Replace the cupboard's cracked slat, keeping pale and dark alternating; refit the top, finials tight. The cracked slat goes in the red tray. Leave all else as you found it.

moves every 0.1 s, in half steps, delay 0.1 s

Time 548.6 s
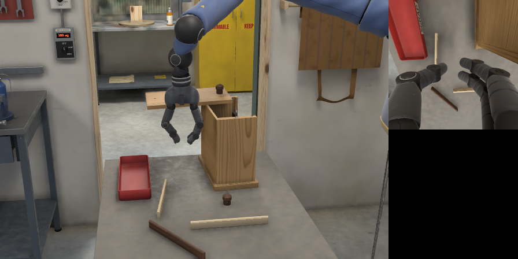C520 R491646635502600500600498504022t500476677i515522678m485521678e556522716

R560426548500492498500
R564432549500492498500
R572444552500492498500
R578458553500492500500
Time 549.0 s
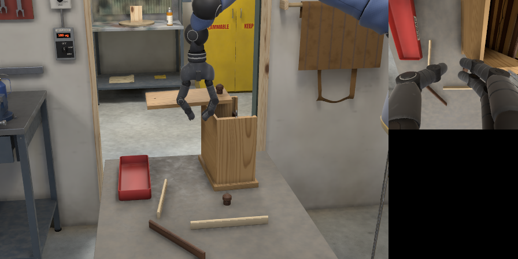C520 R503630647501600500600499510022t500477677i515522678m485521678e567511731

R583480554500492500500e552486571
R587502555500492498500
R584520552500494498500
R582538550500494498500
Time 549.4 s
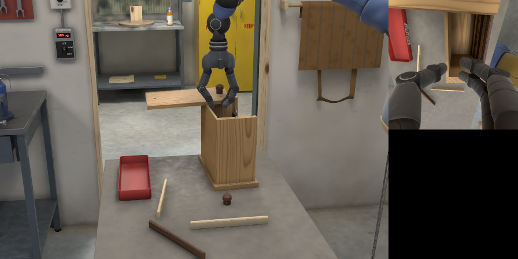C520 R518625658499600500599501515022t500477677i515522678m485521678e579507748

R577548545e534530559
R570552542502498498500e527530550
R555546531e519530540
R537538519e509530528
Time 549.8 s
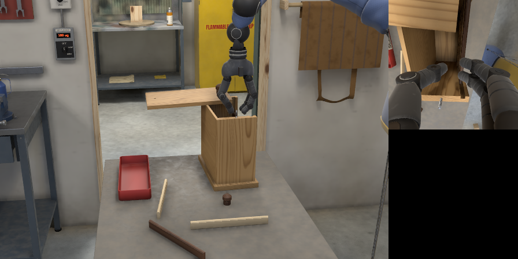C520 R537636671500600500598500519022t500477677i515522678m485521678e587513761

R519524508e503522517
R508508501500500500500e504510509
hold
hold
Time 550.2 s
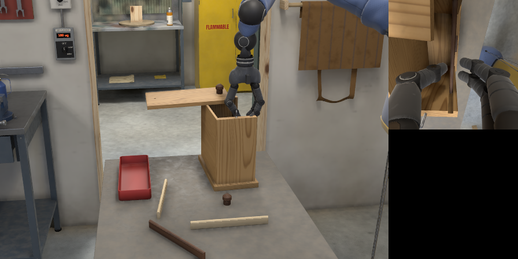C520 R542642674500600500598500519022t500477677i515522678m485521678e589516764

hold
hold
R501510496
R501522496
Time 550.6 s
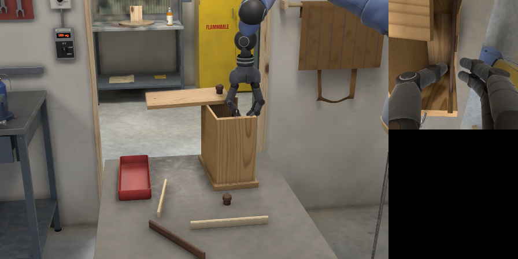C520 R542642674500600500598500519022t500477677i515522678m485521678e589516764

R501528496
R501528496
R502526498
R502520498
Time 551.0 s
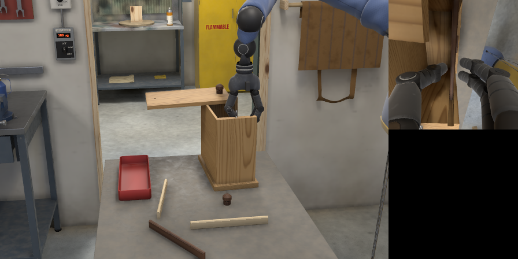C520 R541648674500600500598500519022t500477677i515522678m485521678e586520764

hold
R503500496
hold
hold
Rt500505499i500497500m500496500
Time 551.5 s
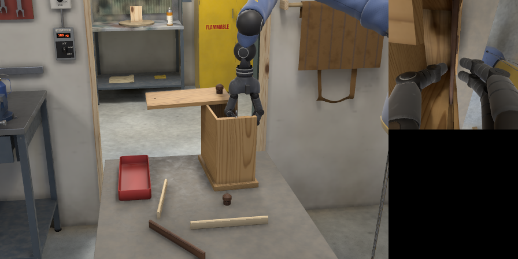C520 R542651674500600500598500519022t500477677i515522678m485521678e585522764

Rt500506499i500496500m500495500
Rt500506500m500495500
Rt500505500i500496500m500495500
Rt500504500i500496500m500495500
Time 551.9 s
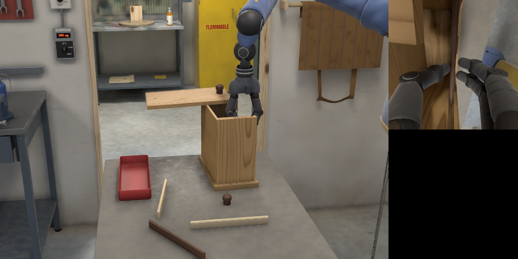C520 R542651674500600500598500519013t500482676i515519678m485517678e585522764

Rt500505500i500496500m500495500
Rt500499500i500496500m500499500
Ri500496500m500500499
Rt500499499i500499500
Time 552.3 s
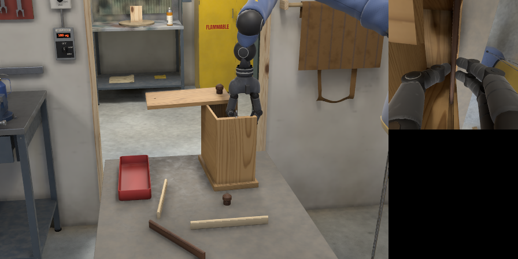C520 R542651674500600500598500519008t500484677i515514678m485514679e585522764

Rt500508497i500498499m500494498
Rt500514495i500495497m500490497
Rt500517494i500491496m500487496
R502494498t500515494
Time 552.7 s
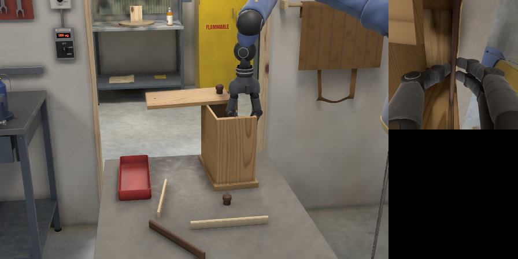C520 R541651674500600500598500519005t500485676i515513677m485513678e585522764

R502474498e509486504
R503452496m500487495e516472503
R503428496e524464504
R503414496e529460507
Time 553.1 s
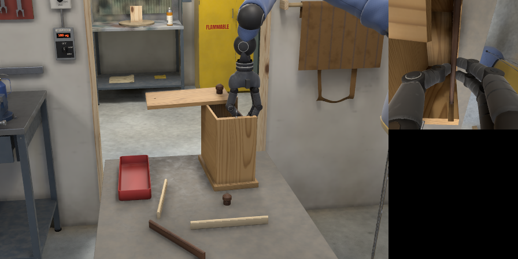C520 R542644674500600500598500519004t500486676i515513677m485513678e587518764

R503408496e529458506
R499406494e527456499
R490412478e513456484
R476418455e493458464
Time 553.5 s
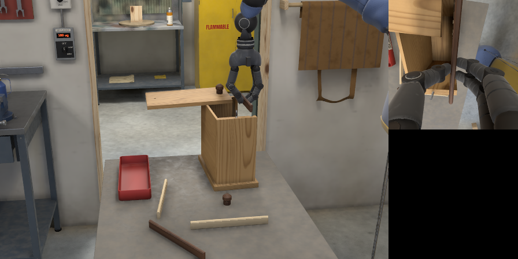C520 R541624673499600500598501519004t500486676i515513677m485513678e594508764

R459440437e470466445
R447460425500502498500e454478432
R437486423500506498500e444492428
R432506428500506500500e442506428
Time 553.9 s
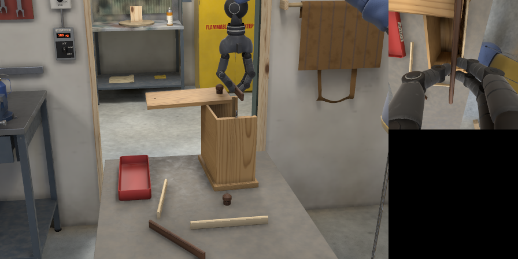C520 R531613659501600500598499518004t500486676i515513677m485513678e588499752

R433522433500506500500e440518432
R435534437500508500500e440526432
R438546440500508502500
R442554442500508502500
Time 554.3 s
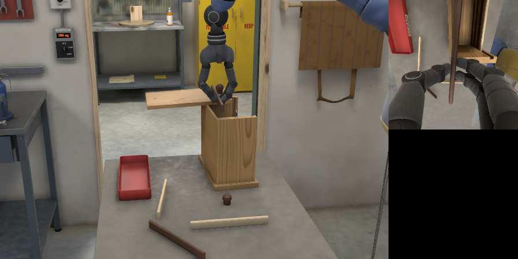C520 R516619644502600500599498512004t500486676i515513677m485513678e574502735

R445562445500508500500
R449572448500508500500
R456578455500508502500e453556446
R461582458500508502500e457558449
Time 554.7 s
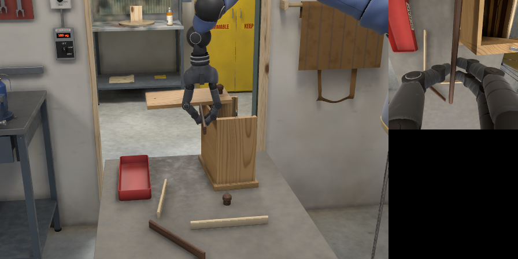C520 R504634632504600500600496506004t500486676i515513677m485513678e562511721

R465584461500506502500e460562454
R468588464500506502500
R472588466500508502500
R474590467500508500500
